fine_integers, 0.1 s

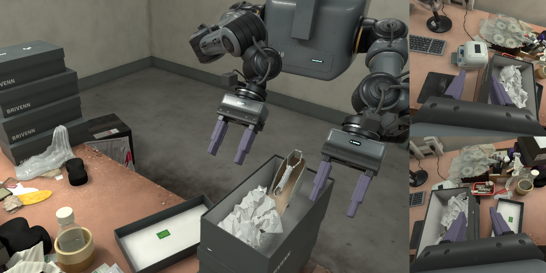R 705 46 332, 68 -2 -73, -3 -100 -1, 53. L 740 275 333, 68 -5 -73, -7 -100 0, 54. Base. Camera 1241 308 729, -74 -44 -51, -52 86 2
70544,4571,33195,29181,-545,11542,5330,73993,27487,33280,28971,-1028,11455,5364,0,0,0

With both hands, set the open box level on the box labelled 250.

68373,1435,34321,29339,1048,12000,5458,72646,31065,34233,29133,-18,11852,5364,-12,11,2
